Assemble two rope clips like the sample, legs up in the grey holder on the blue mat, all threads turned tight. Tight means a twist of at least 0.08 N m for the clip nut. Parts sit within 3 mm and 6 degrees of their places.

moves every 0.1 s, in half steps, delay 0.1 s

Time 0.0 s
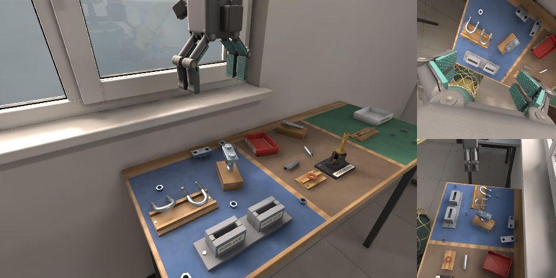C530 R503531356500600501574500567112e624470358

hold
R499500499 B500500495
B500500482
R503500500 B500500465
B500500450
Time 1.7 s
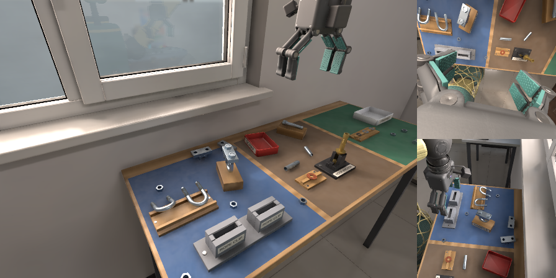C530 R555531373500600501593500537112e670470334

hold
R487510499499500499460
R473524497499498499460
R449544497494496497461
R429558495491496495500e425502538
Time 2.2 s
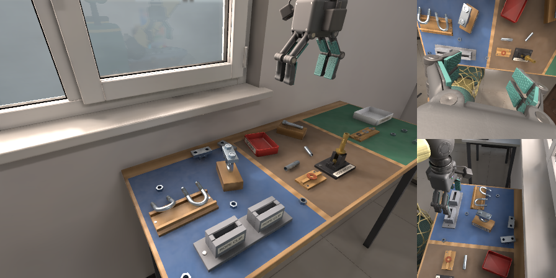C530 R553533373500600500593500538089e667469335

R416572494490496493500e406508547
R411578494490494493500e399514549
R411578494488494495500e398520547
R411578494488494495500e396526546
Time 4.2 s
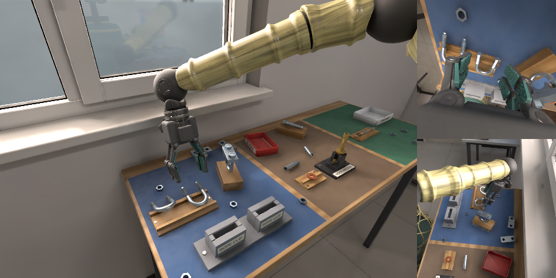C530 R486596369517594471586500552070e587500364

R503514494500498500500
R505526491
R507534490
R508536488
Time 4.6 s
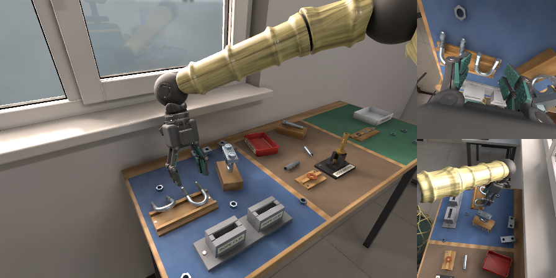C530 R486599368517594471585500552070e587501364

R508534488e502514507
R505522491e502512507
R501512496
hold
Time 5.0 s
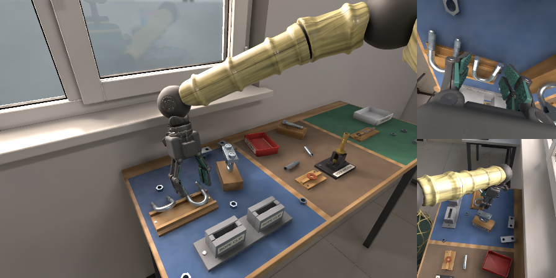C530 R488606366517594471585500552070e587503365

hold
R500500500500500500486
hold
hold
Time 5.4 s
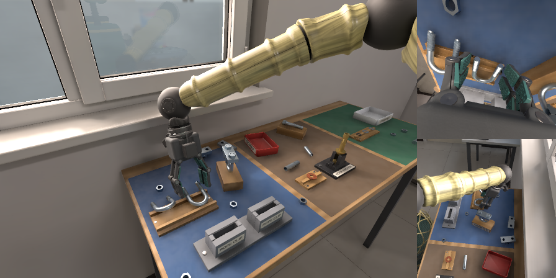C530 R488606366517594471585500552069e587504365

hold
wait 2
R497496503504500501500
R496490507510500507500
R497486506520500513500
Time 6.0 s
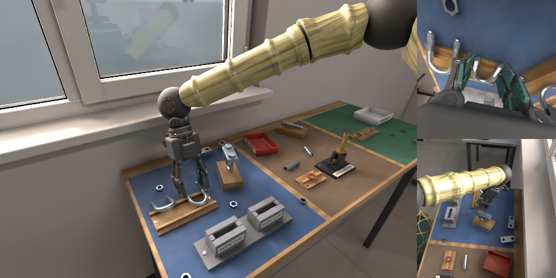C530 R488606366517595472585500552057e587503365

R501482501529500518500e529442475
R505482491536500522500e534428466
R511486485541502524500e529418453
R513490480538502524500
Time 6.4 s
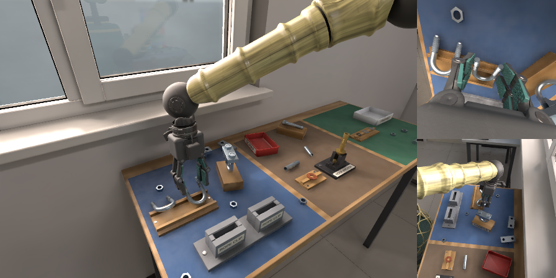C530 R488603366505600492585500552057e592492360

R513492477532500521500
R516490477525500514500
R516488477517500510500
R516486477510500507500e507464466
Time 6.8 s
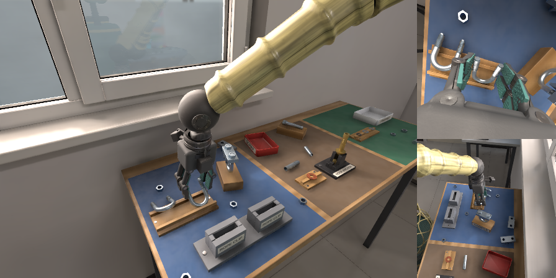C530 R490601362490598517586500552057e594475348

R514484475506500503500e509476478
R516484477
R515484478
R513484477
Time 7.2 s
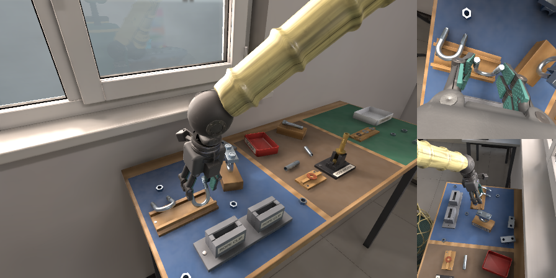C530 R493598357486596523585500552057e596468342

R512486478
R510484480
R510476483
R514462475e529484489
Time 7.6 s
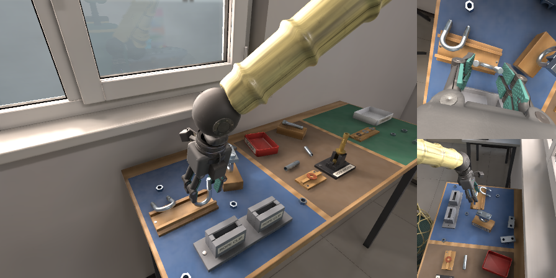C530 R496595352486597522586500552057e599465339

R521450462499500499500
R533448443
R540456423499500499500e542462460
R544474416499500499500e536468463
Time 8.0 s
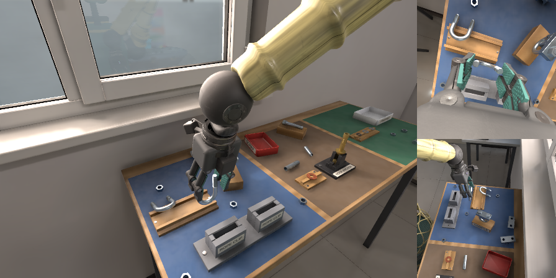C530 R501585344487597522586500552057e606459333

R544490421e525472466
R534502442e513480474
R521506462499500499500
R509506481
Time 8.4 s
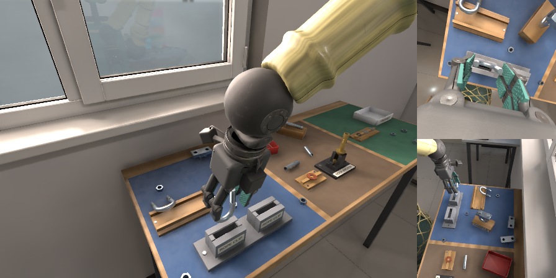C530 R509582328487597522586500552057e612453326

hold
hold
hold
R499504499501500501500
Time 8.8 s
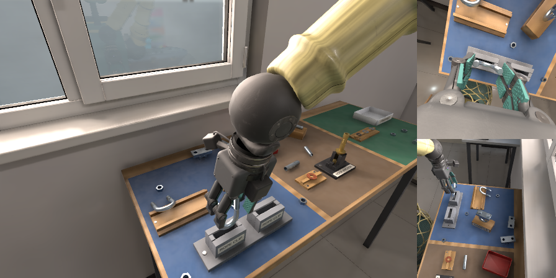C530 R511583326487597521585500552057e612452325

R499510499503498503500
R497520497506498503500
R497530497506498503500
R499536499e467500492
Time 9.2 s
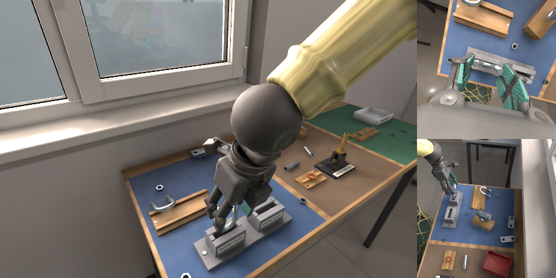C530 R510586325486596523585500553057e609451323

R500536500e470506500
R500532500e473506500
R501528499e474504498
R501518499e482502499
